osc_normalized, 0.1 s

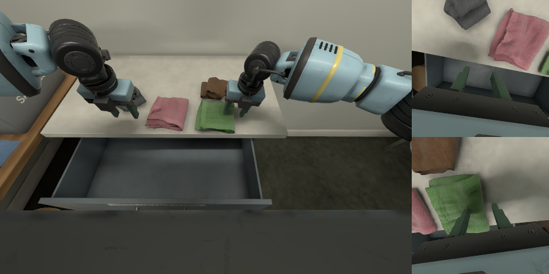R 572 -102 821, 8 17 -98, -5 -98 -18, 51. L 507 241 891, 14 6 -99, -4 -100 -7, 49. Base. Head 0 58. Camera 199 0 1249, 53 0 -85, 0 -100 0

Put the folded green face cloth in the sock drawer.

[0.003, 0.000, -0.010, 0.000, 0.000, 0.000, 0.07, 0.000, 0.000, 0.000, 0.000, 0.000, 0.000, 0.11, 0.000, 0.000, 0.000, 0.000, 0.000]
